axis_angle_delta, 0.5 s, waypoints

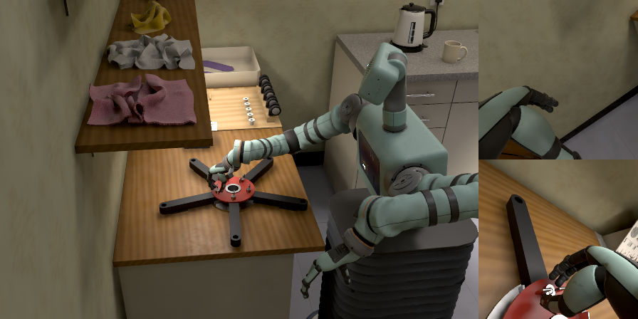R 545 -258 65, 0 -1 -100, 76 -64 1, 21, tips 13 22 104, 20 57 106, 6 56 105. L 360 470 311, 0 0 -100, -98 -18 0, 81, tips 13 10 103, 18 -89 104, 3 -90 105. Base. Camera 629 1224 1123, -9 -84 -54, -99 11 0

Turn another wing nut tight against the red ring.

right position: -0.3 0.3 2.8; rotation: 0.02 0.02 1.00 9.2; gripper: 2.1; thumb: 0.0 0.0 0.1; index: 0.0 0.0 0.0; middle: 0.0 0.0 0.0
left position: 0.0 0.0 0.0; thumb: 0.0 0.0 0.0; index: 0.0 0.0 0.0; middle: 0.0 0.0 0.0
base: 0.0 0.0 0.0
